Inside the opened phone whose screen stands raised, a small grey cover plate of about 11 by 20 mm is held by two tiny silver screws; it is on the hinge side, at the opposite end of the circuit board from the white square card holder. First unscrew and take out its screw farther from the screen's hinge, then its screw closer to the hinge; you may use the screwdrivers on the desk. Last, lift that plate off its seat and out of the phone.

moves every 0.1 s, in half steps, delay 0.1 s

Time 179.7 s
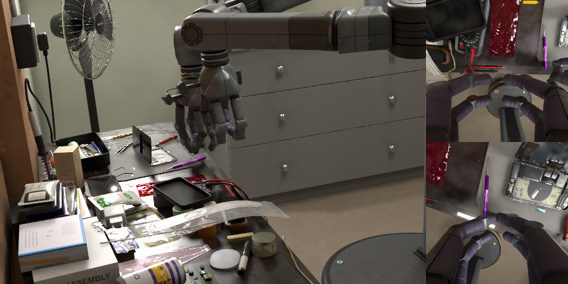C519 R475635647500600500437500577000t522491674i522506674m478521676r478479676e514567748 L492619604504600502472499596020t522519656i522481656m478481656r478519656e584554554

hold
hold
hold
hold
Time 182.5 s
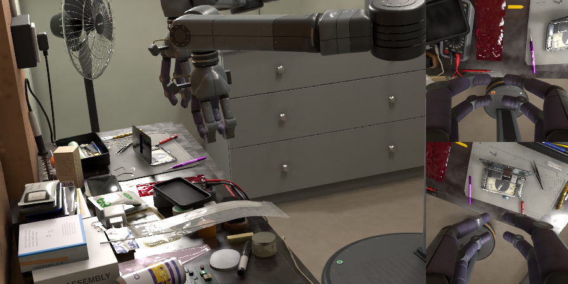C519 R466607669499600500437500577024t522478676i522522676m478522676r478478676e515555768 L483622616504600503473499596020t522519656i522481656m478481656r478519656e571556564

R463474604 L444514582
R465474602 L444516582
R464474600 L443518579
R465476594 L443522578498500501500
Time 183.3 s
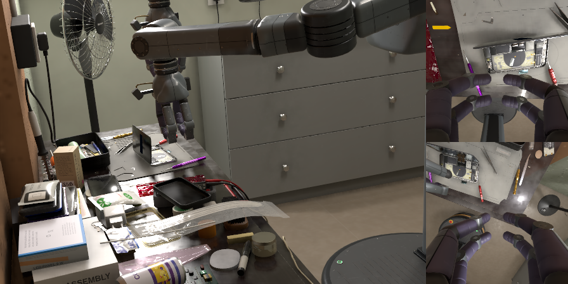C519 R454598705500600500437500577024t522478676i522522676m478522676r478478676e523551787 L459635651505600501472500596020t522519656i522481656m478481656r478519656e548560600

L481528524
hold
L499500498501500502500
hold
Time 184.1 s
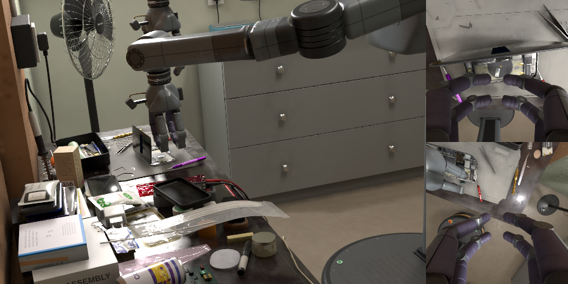C519 R454598705500600500437500577024t522478676i522522676m478522676r478478676e523551786 L456639654504600502472499596020t522519656i522481656m478481656r478519656e547561605

hold
L500500500
hold
hold
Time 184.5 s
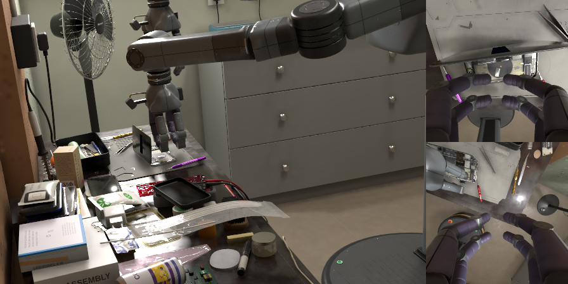C519 R454598705500600500437500577024t522478676i522522676m478522676r478478676e523551786 L456639654504600502472499596020t522519656i522481656m478481656r478519656e547561605

hold
hold
hold
hold
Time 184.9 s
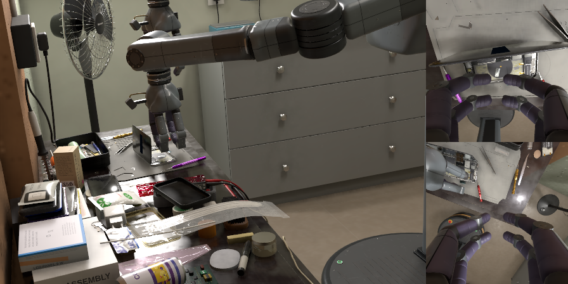C519 R454598705500600500437500577024t522478676i522522676m478522676r478478676e523551786 L456639654504600502472499596020t522519656i522481656m478481656r478519656e547561605

hold
hold
hold
hold
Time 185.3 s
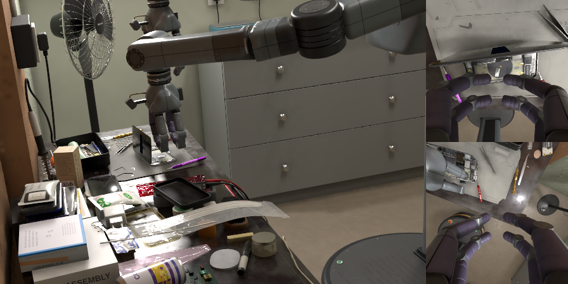C519 R454598705500600500437500577024t522478676i522522676m478522676r478478676e523551786 L456639654504600502472499596020t522519656i522481656m478481656r478519656e547561605

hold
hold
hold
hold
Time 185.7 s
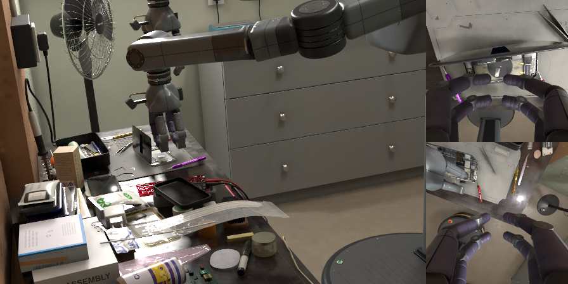C519 R454598705500600500437500577024t522478676i522522676m478522676r478478676e523551786 L456639654504600502472499596020t522519656i522481656m478481656r478519656e547561605

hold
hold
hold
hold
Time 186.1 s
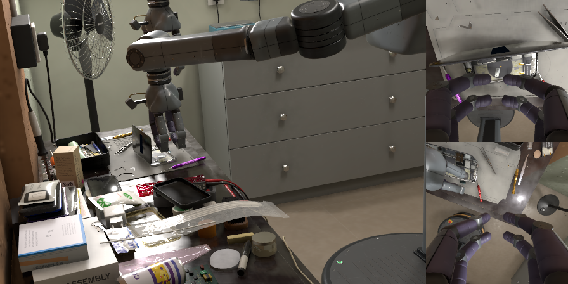C519 R454598705500600500437500577024t522478676i522522676m478522676r478478676e523551786 L456639654504600502472499596020t522519656i522481656m478481656r478519656e547561605

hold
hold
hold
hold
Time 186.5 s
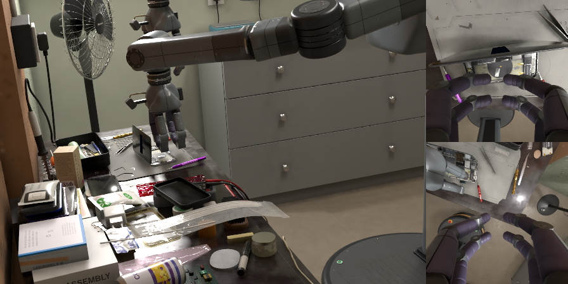C519 R454598705500600500437500577024t522478676i522522676m478522676r478478676e523551786 L456639654504600502472499596020t522519656i522481656m478481656r478519656e547561605

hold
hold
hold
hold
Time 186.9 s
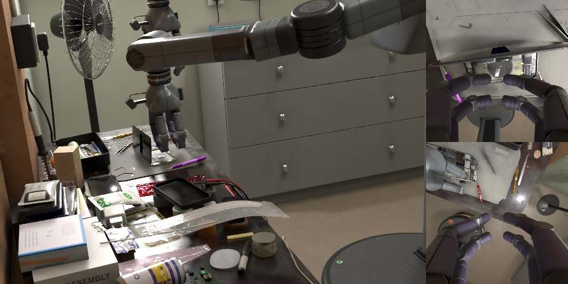C519 R454598705500600500437500577024t522478676i522522676m478522676r478478676e523551786 L456639654504600502472499596020t522519656i522481656m478481656r478519656e547561605

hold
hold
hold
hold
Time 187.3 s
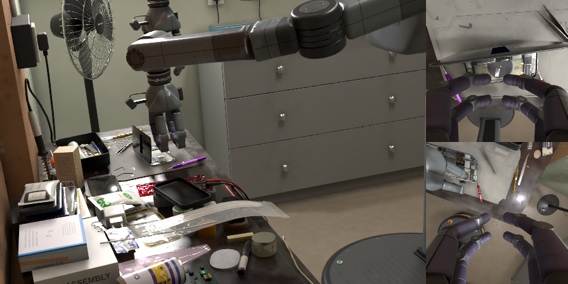C519 R454598705500600500437500577024t522478676i522522676m478522676r478478676e523551786 L456639654504600502472499596020t522519656i522481656m478481656r478519656e547561605

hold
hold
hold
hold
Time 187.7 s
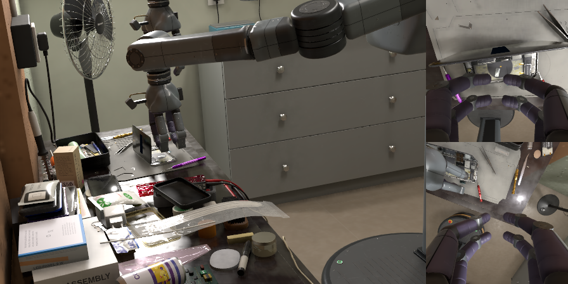C519 R454598705500600500437500577024t522478676i522522676m478522676r478478676e523551786 L456639654504600502472499596020t522519656i522481656m478481656r478519656e547561605

L498508499
L499518498
L499520498
L498516499
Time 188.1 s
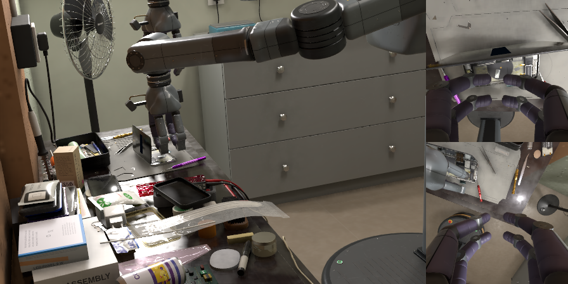C519 R454598705500600500437500577024t522478676i522522676m478522676r478478676e523551786 L456641654504600502472499596020t522519656i522481656m478481656r478519656e547562606

L500510500
L502508501
L501506498
L500504500
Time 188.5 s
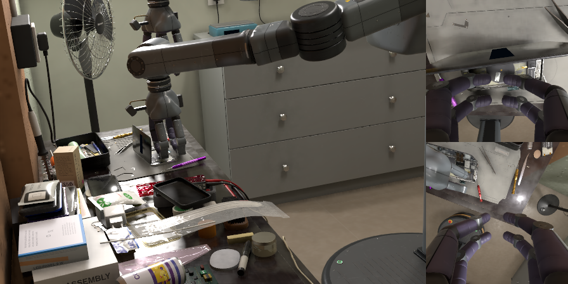C519 R454598705500600500437500577024t522478676i522522676m478522676r478478676e523551786 L455644654504600502472499596019t522519656i522481656m478481656r478519656e547563606

hold
hold
hold
hold
